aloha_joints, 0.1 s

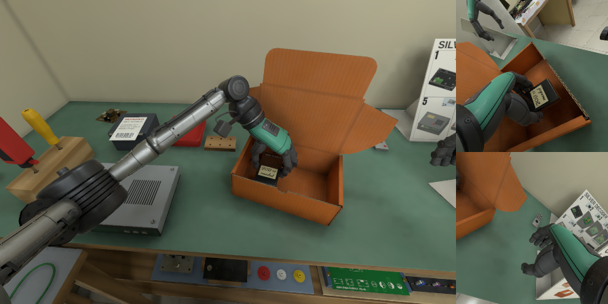R joints 55 107 -43 129 82 -54 34, 438 -368 149, 0 0 -100, 100 0 0, 52, tips 15 13 124, 21 80 125, 4 80 125, -12 81 121, -28 82 109. L joints 68 14 -53 78 85 -85 -55, 504 -52 51, -1 -3 -100, 27 96 -3, 51, tips 15 -12 124, 21 -77 125, 4 -77 126, -12 -78 122, -27 -77 109. Torso joints 206. Base. Head 7 34. Camera 163 11 437, 71 10 -70, 12 -99 -2
[1.193, 0.249, -0.928, 1.357, 1.483, -1.479, -0.957, 0.53, 0.015, -0.012, 0.124, 0.021, -0.077, 0.125, 0.004, -0.077, 0.126, -0.012, -0.078, 0.122, -0.027, -0.077, 0.109, 0.967, 1.865, -0.742, 2.255, 1.429, -0.934, 0.601, 0.54, 0.015, 0.013, 0.124, 0.021, 0.080, 0.125, 0.004, 0.080, 0.125, -0.012, 0.081, 0.121, -0.028, 0.082, 0.109, 0.206, 0.000, 0.000, 0.000, 0.120, 0.602]

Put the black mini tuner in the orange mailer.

[1.152, 0.247, -0.943, 1.338, 1.460, -1.441, -0.997, 0.37, 0.015, -0.036, 0.120, 0.021, -0.064, 0.123, 0.004, -0.070, 0.124, -0.011, -0.074, 0.121, -0.028, -0.076, 0.109, 0.968, 1.866, -0.742, 2.256, 1.430, -0.934, 0.601, 0.54, 0.015, 0.013, 0.124, 0.021, 0.081, 0.125, 0.004, 0.080, 0.125, -0.012, 0.081, 0.121, -0.028, 0.082, 0.109, 0.206, 0.000, 0.000, 0.000, 0.118, 0.601]
